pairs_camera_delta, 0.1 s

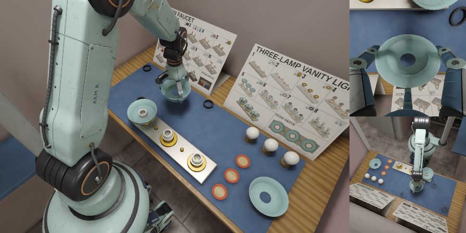R 6 -122 816, 4 57 82, -28 -78 55, 120, tips 0 -70 147, 58 34 148, -58 34 148. Base. Camera 743, -4 -57 -82

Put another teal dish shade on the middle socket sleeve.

position x=-10 y=+39 z=-36 rotation rx=-0.4 ry=-0.1 rz=+0.1 grip=-15 thumb thumb_x=+0 thumb_y=+15 thumb_z=+2 index index_x=-18 index_y=-12 index_z=+2 middle middle_x=+20 middle_y=-13 middle_z=+2 | base forward=+0 left=+0 turn_left=+0.0
